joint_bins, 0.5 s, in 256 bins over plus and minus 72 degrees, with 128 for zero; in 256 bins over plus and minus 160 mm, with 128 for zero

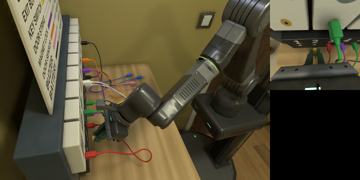R joints -21 42 81 -40 32 52, 725 116 89, 59 -14 -80, -7 -99 12, 13. Torso joints 475. Camera 746 486 643, -26 -69 -68, -96 29 7

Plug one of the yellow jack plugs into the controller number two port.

129 130 124 131 129 124 0 128
